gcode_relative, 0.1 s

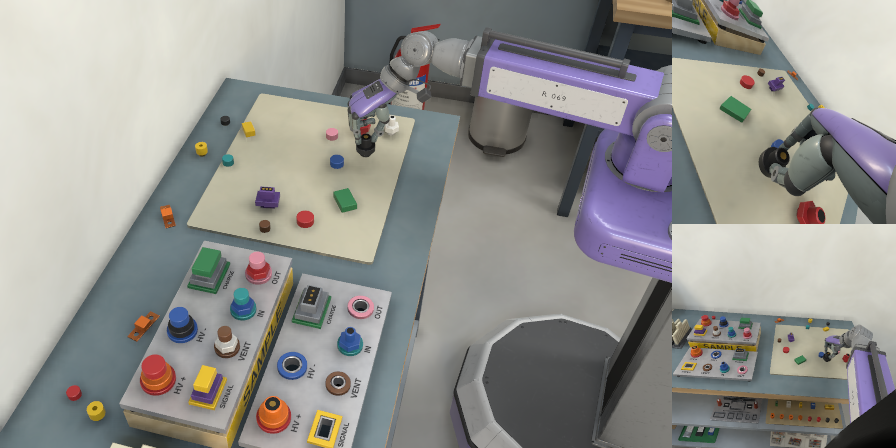R 618 51 88, 0 0 -100, 81 58 0, 4, tips 15 30 121, 15 64 122, 7 33 78, -8 29 70, -16 30 61. Base. Camera 230 1204 1086, 25 -64 -72, -93 -38 1

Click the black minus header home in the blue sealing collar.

G91 G1 X3.1 Y26.7 Z6.9 A0.0 B0.0 C0.0 S0.0
M100 (middle) 0.0 -0.2 -1.2
M100 (ring) 0.1 -0.3 -1.1
M100 (little) 0.2 -0.1 -1.4
